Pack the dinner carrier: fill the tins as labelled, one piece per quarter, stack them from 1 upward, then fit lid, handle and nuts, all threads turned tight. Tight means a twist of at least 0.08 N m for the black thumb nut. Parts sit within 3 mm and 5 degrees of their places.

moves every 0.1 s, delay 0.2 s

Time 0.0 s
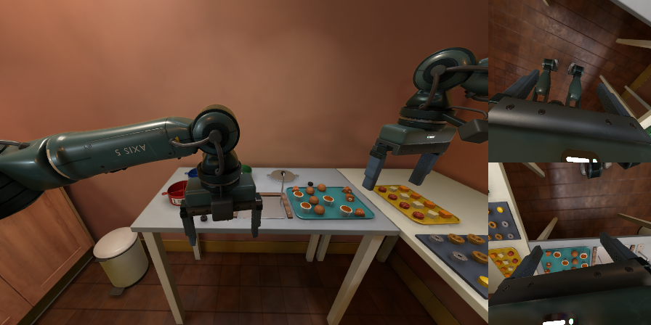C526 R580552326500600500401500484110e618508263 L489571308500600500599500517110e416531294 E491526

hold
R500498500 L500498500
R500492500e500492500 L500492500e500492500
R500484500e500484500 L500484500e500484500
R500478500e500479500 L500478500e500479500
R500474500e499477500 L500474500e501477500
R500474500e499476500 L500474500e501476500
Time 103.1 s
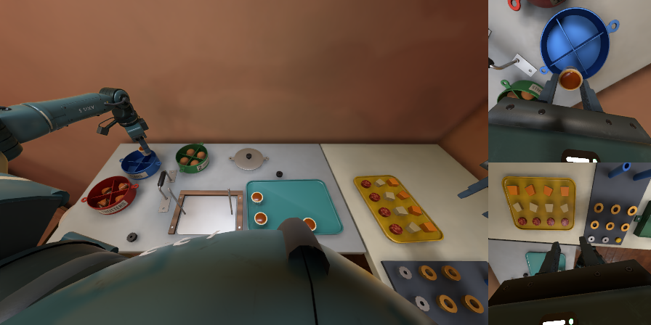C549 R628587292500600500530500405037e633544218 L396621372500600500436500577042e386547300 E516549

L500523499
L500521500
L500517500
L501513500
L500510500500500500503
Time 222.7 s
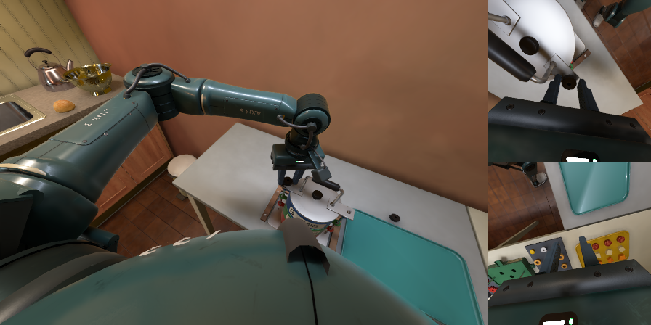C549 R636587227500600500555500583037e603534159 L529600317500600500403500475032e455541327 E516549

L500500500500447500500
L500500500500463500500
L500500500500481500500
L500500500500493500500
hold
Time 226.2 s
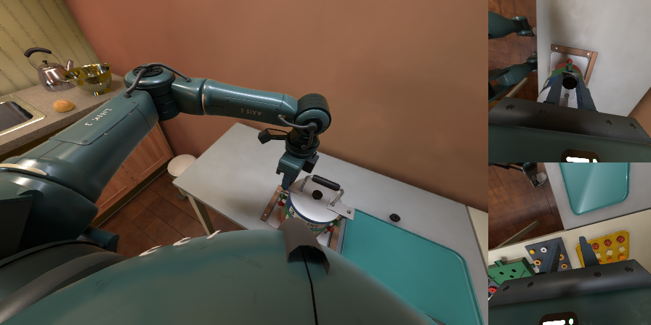C549 R636587227500600500555500583037e603534159 L530600317500600500565500576026e455541327 E516549

L500500500500556500500
L500500500500555500500
L500500500500556500500
L500500500500556500500
L500500500500556500500
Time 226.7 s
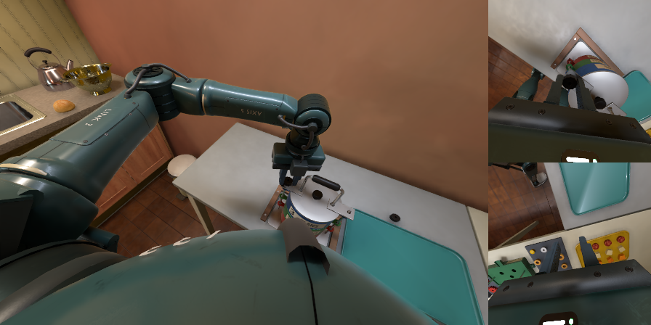C549 R636587227500600500555500583037e603534159 L530600316500600500599500484026e456541327 E516549

L500500500500556500500
L500500500500555500500
L500500500500553500500
L500500500500537500500
L500500500500519500506
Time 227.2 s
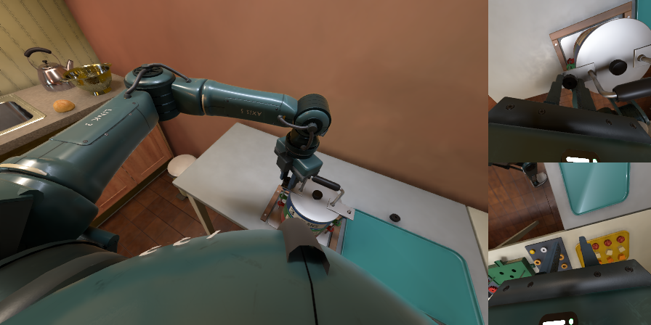C549 R636587227500600500555500583037e603534159 L529600317500600500537500407026e455541327 E516549

L500500500500507500500
hold
hold
L500500500500496500500
L500500500500477500500e500497501
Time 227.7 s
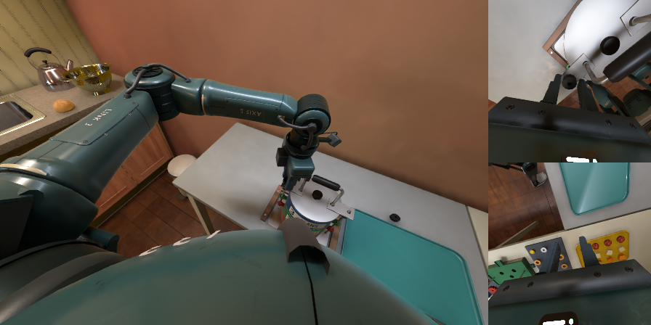C549 R636587227500600500555500583037e603534159 L529600317500600500501500400032e455541327 E516549

L500500500500456500500
L500500500500446500500
L500500500500444500500
L500500500500444500500
L500500500500444500500
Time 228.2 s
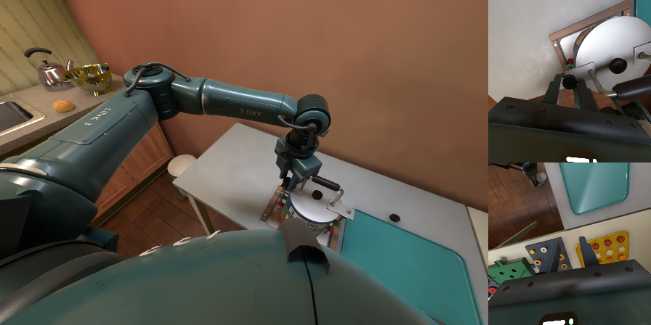C549 R636587227500600500555500583037e603534159 L529600317500600500552500415032e455540327 E516549

L500500500500444499500
L500500500500444499500
L500500500500444500500
L500500500500444500500e502498500
L500500500500444500500
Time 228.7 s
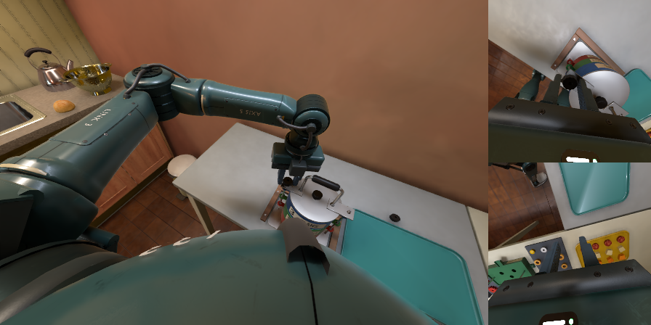C549 R636587227500600500555500583037e603534159 L529600317501600500600499501032e455541327 E516549

L500500500500444500500
L500500500500444500500
L500500500500443500500
L500500500500444500500
L500500500500444500500
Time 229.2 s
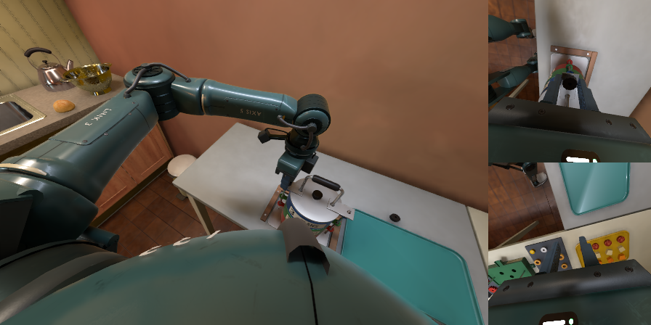C549 R636587227500600500555500583037e603534159 L529600317500600500550500587032e455541327 E516549

L500500500500444500500
L500500500500444500500e500497501
L500500500500444500500
L500499500500444500500
L500500500500444500500
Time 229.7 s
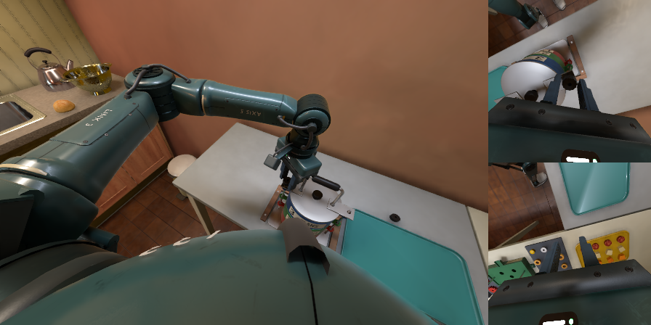C549 R636587227500600500555500583037e603534159 L529600317500600500451500587032e455541327 E516549

L500500500500445500500
L500500500500444500500
L500500500500444500500
L500500500500444500500
L500500500500447500500
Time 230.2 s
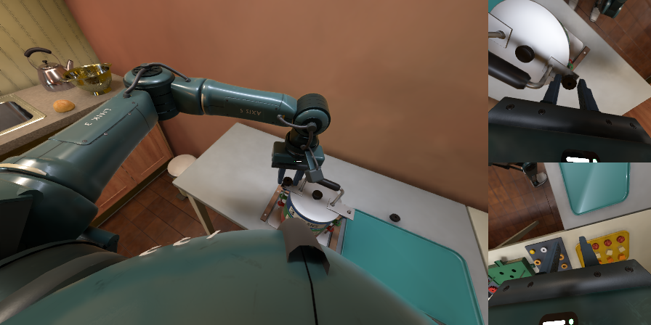C549 R636587227500600500555500583037e603534159 L529600317500600500400500502032e455541327 E516549

L500500500500463500500
L500500500500481500500
L500500500500493500500
hold
hold
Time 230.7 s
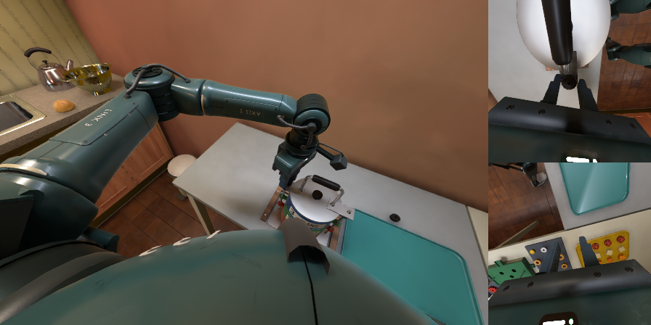C549 R636587227500600500555500583037e603534159 L529600317501600500426501433032e455541327 E516549

L500500500500500500491
hold
L500500500
hold
hold
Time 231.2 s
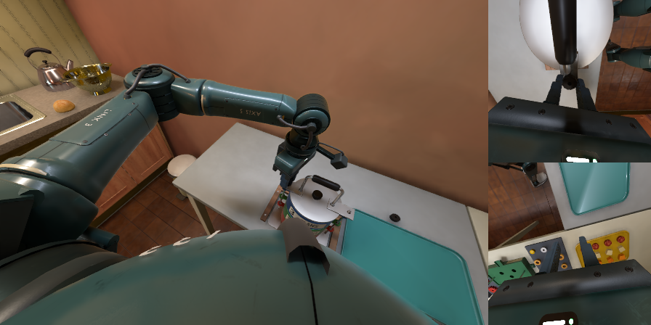C549 R636587227500600500555500583037e603534159 L529600317501600500427501431026e455541327 E516549

hold
hold
hold
hold
L500500500500522500496
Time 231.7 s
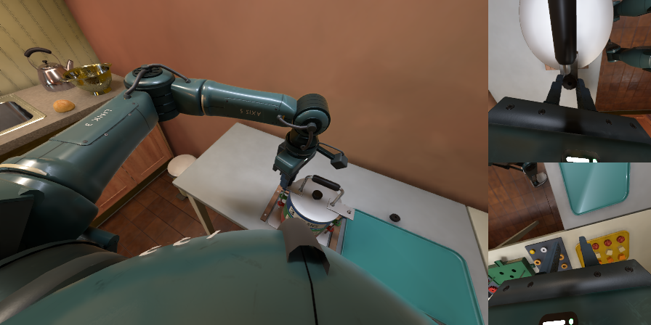C549 R636587227500600500555500583037e603534159 L530600317501600500427501431026e455541327 E516549

L500500500500545500509
L500500500500554500500
L500500500500554500500
L500500500500555500500
L500500500500555500500
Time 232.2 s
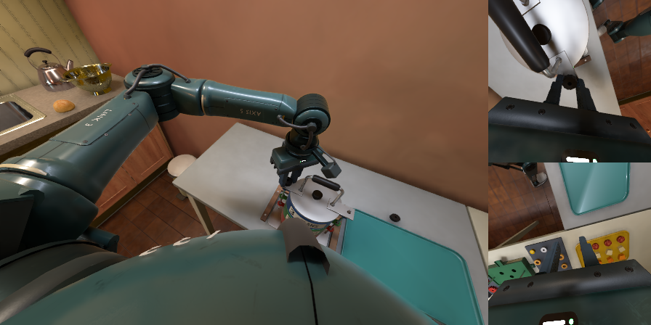C549 R636587227500600500555500583037e603534159 L530600317501600500403500476026e455541327 E516549

L500500500500555500500
L500500500500555500500
L500500500500555500500
L499501500500555500500
L499501500500554500500
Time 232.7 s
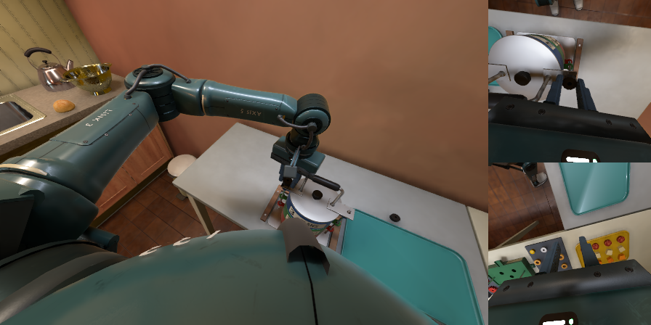C549 R636587227500600500555500583037e603534159 L530600317500600500428500570026e455541327 E516549

L499501500500555500500
L499501500500555500500e500496501
L500501500500555500509
L500501500500555500500
L500501500500555500509
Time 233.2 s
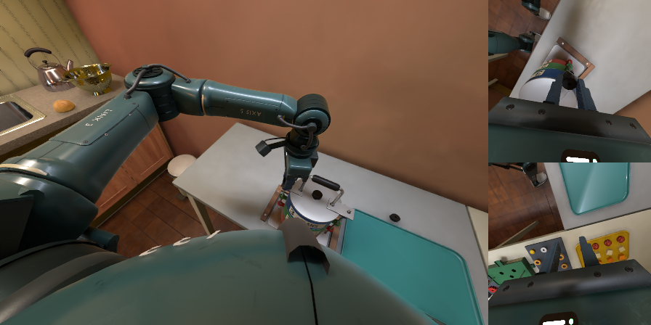C549 R636587227500600500555500583037e603534159 L529600317500600500520500598027e455541327 E516549

L500500500500555500500
L500500500500555500500
L500500500500555500500
L500500500500555500500
L500501499500555500500
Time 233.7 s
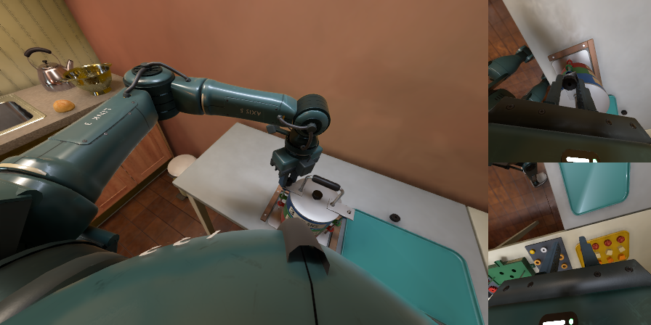C549 R636587227500600500555500583037e603534159 L529600317500600500594500535027e455540327 E516549

L500501499500552500497
L500500500500532500509
L500500500500512500500
L500500500500503500500
hold
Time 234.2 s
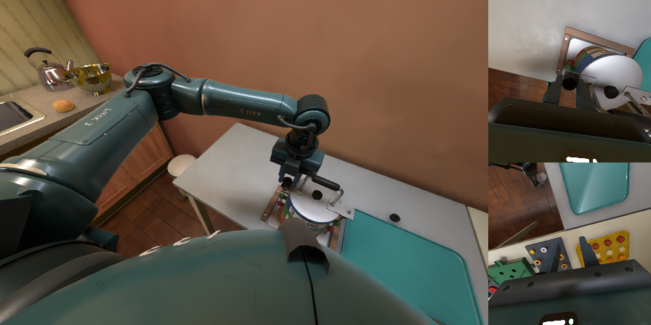C549 R636587227500600500555500583037e603534159 L530600317500600500587500451026e455541327 E516549

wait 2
L500501500500500500497
hold
L500501500500504500500
L500501500500509500500
L500501500500511500500
L500502500500512500500
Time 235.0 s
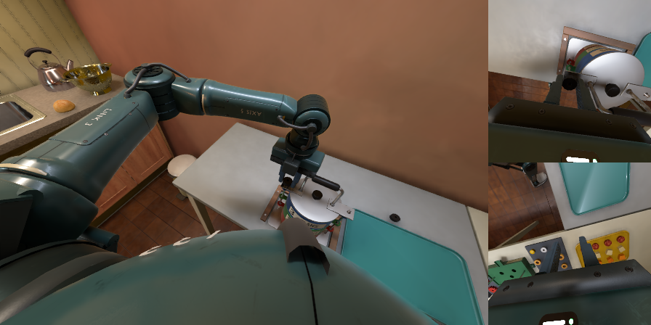C549 R636587227500600500555500583037e603534159 L530600317500600500585500447026e455541327 E516549

L500502499500512500500
L499502499500512500500
L499502499500508500508
L500502500
hold
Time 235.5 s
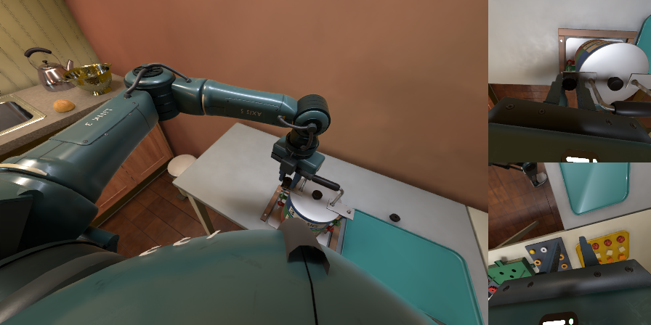C549 R636587227500600501555500583037e603534159 L530600317500600500573500432026e455541327 E516549

hold
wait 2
L500502500500501500510
L500502500500501500506
hold
hold
